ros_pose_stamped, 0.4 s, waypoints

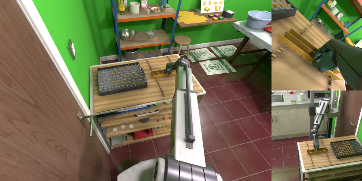R 780 -245 927, 7 0 -100, 100 6 7, 0, tips 15 40 122, 24 54 121, 7 54 123, -8 30 73, -18 31 65. Base. Head -10 50. Camera 30 157 1673, 63 -11 -77, -17 -99 0
pose: {position: {x: 0.7800, y: -0.2451, z: 0.9272}, orientation: {x: 0.684, y: 0.728, z: 0.023, w: 0.024}}
gripper: {position: 0.0000}
thumb: {thumb_x: 0.0151, thumb_y: 0.0401, thumb_z: 0.1218}
index: {index_x: 0.0241, index_y: 0.0544, index_z: 0.1208}
middle: {middle_x: 0.0069, middle_y: 0.0540, middle_z: 0.1229}
ring: {ring_x: -0.0084, ring_y: 0.0303, ring_z: 0.0731}
little: {little_x: -0.0178, little_y: 0.0313, little_z: 0.0653}
base: {forward: 0.0000, left: 0.0000, turn_left: 0.000}
head: {pan: -0.170, tilt: 0.878}

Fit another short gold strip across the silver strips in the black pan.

pose: {position: {x: 0.7802, y: -0.2451, z: 0.9576}, orientation: {x: 0.685, y: 0.728, z: 0.023, w: 0.024}}
gripper: {position: 0.0003}
thumb: {thumb_x: 0.0171, thumb_y: 0.0561, thumb_z: 0.1159}
index: {index_x: 0.0221, index_y: 0.0474, index_z: 0.1188}
middle: {middle_x: 0.0057, middle_y: 0.0448, middle_z: 0.1190}
ring: {ring_x: -0.0082, ring_y: 0.0287, ring_z: 0.0669}
little: {little_x: -0.0166, little_y: 0.0313, little_z: 0.0590}
base: {forward: 0.0000, left: 0.0001, turn_left: 0.000}
